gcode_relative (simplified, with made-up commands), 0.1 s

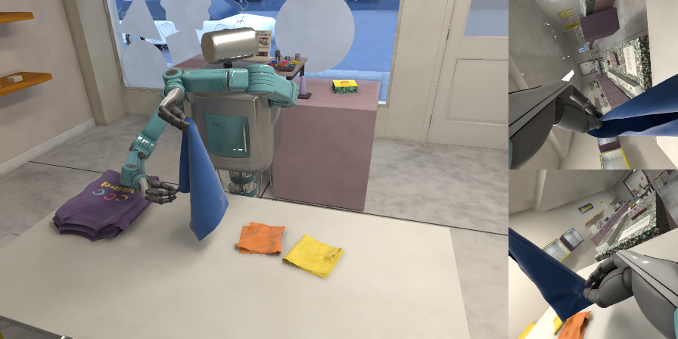R 582 -9 980, -22 97 -9, 98 22 -1, 2, tips 16 40 122, 21 57 124, 4 59 124. L 588 75 1226, 37 82 -43, -93 32 -18, 0, tips 13 -42 124, 22 -49 125, 3 -49 125. Base. Camera 1458 607 1618, -82 -31 -48, -33 94 -4

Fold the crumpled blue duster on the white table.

T1 G91 G1 X0.0 Y0.0 Z0.0 A0.0 B0.0 C0.0 S4.2
T1 M100 (thumb) 0.7 5.9 -2.3
T1 M100 (index) 0.0 -2.4 -1.5
